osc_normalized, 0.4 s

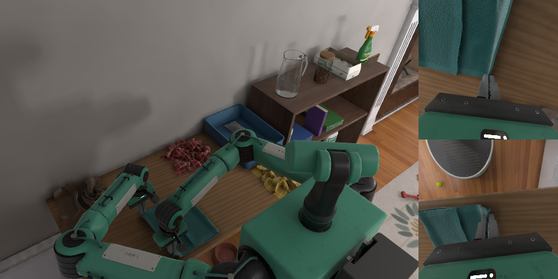R 414 197 55, 0 -2 -100, -4 100 -2, 4. L 621 197 57, -1 -3 -100, -3 100 -3, 2. Base. Camera -157 535 1158, 57 -49 -66, -62 -78 4

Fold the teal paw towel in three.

[-0.002, -0.154, 0.140, 0.071, -0.007, 0.003, 0.90, -0.003, -0.164, 0.138, 0.075, 0.008, -0.002, 1.00, 0.000, 0.000, 0.000]
